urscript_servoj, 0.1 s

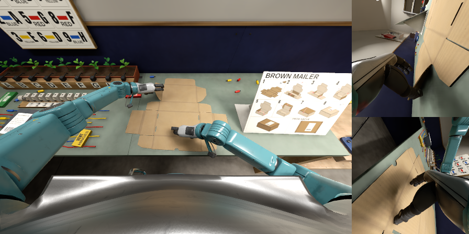R joints 16 32 -52 119 26 -55 -29, 353 -47 15, 43 -3 -90, 15 99 4, 96, tips 15 -12 123, 21 100 126, 4 106 125. L joints 58 23 -76 40 -22 42 39, 622 117 47, 60 -36 -71, 5 90 -42, 59, tips 15 -8 125, 21 -83 125, 4 -83 126. Torso joints 472. Base. Head 0 57. Camera 93 0 566, 54 0 -84, 0 -100 0
servoj([0.2783, 0.5500, -0.9130, 2.0831, 0.4456, -0.9640, -0.5100]) # right
rq_move(0) # right
set_thumb([0.015, -0.012, 0.123]) # right
set_index([0.021, 0.100, 0.126]) # right
set_middle([0.004, 0.106, 0.125]) # right
servoj([1.0143, 0.4084, -1.3222, 0.7044, -0.3896, 0.7255, 0.6861]) # left
rq_move(97) # left
set_thumb([0.015, -0.008, 0.125]) # left
set_index([0.021, -0.083, 0.125]) # left
set_middle([0.004, -0.083, 0.126]) # left
set_torso([0.472])
set_base([0.000, 0.000, 0.0000])
set_head([0.0010, 0.9989])

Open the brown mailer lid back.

servoj([0.2667, 0.5474, -0.9173, 2.0469, 0.4421, -0.9419, -0.5116]) # right
rq_move(27) # right
set_thumb([0.028, -0.002, 0.125]) # right
set_index([0.023, 0.090, 0.127]) # right
servoj([1.0195, 0.3541, -1.3145, 0.6098, -0.3873, 0.7598, 0.6633]) # left
rq_move(117) # left
set_thumb([0.015, -0.011, 0.125]) # left
set_index([0.021, -0.077, 0.125]) # left
set_middle([0.004, -0.077, 0.126]) # left
set_base([0.000, 0.000, -0.0003])
